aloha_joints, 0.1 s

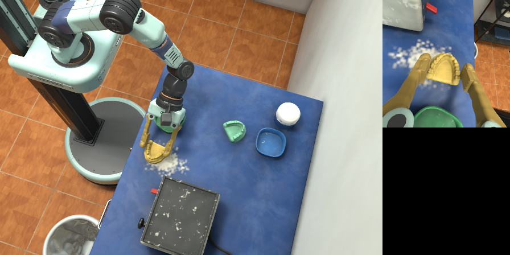R joints 0 47 102 118 -58 143, 355 -169 36, -7 -75 -66, -100 8 0, 51. Torso joints 724. Camera 526 -428 978, -10 34 -94, 95 31 1
[0.002, 0.825, 1.781, 2.051, -1.008, 2.492, 0.51, 0.724]

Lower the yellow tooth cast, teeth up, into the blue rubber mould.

[0.000, 0.813, 1.791, 2.046, -1.009, 2.496, 0.42, 0.724]
